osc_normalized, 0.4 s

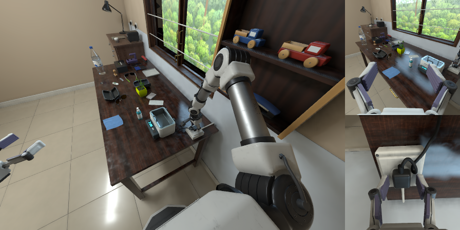R 512 -436 66, 1 -19 -98, 100 0 1, 56. L 536 275 407, 75 -65 -7, -66 -75 -2, 96. Camera 126 -38 742, 61 -33 -72, -47 -88 0

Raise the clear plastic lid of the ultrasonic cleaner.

[-0.002, 0.008, 0.054, 0.012, -0.005, -0.042, -0.17, -0.001, 0.001, 0.000, 0.000, 0.000, 0.000, -1.00]
